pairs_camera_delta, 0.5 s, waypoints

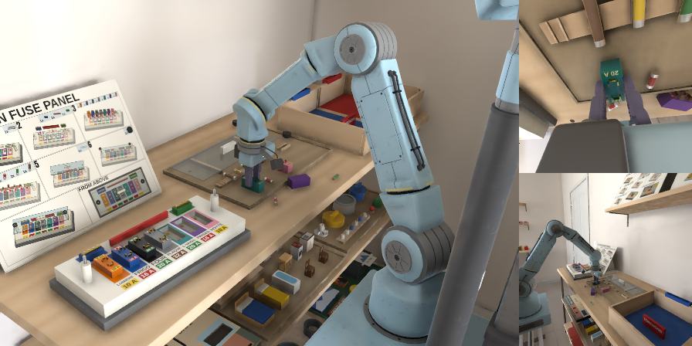R -24 20 1335, -5 88 46, 57 -35 74, 23. Base. Camera 677, 5 -88 -47

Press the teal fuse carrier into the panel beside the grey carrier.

position x=-4 y=-24 z=-23 grip=-23 | base forward=+0 left=+0 turn_left=+0.0
